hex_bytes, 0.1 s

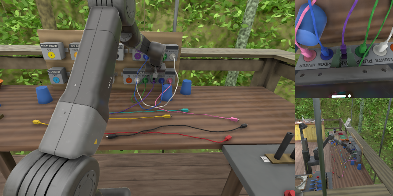R 46 332 887, -2 85 52, -100 0 -4, 13. Base. Camera 443, 1 46 89, 100 -2 0

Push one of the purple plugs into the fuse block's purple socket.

7E680181F8107EA7F4FF3800800800
